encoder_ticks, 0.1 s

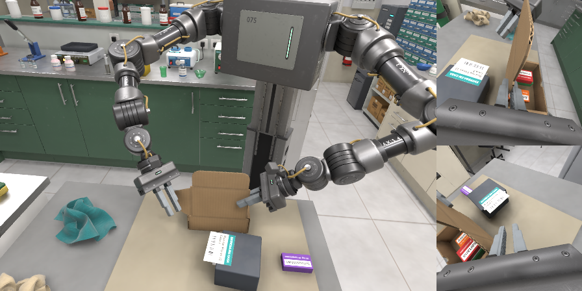R joints 75 21 -103 70 -26 11 68, 651 -33 145, 22 68 -70, 95 -30 0, 15. L joints 67 45 -106 104 -8 -4 65, 529 116 146, 33 -75 -57, -91 -41 0, 6. Torso joints 916. Camera 1036 288 682, -75 -38 -55, -47 88 4
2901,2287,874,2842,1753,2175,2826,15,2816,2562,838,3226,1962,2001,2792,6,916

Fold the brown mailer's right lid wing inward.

2902,2315,873,2887,1747,2163,2821,0,2816,2562,838,3226,1962,1998,2793,4,916
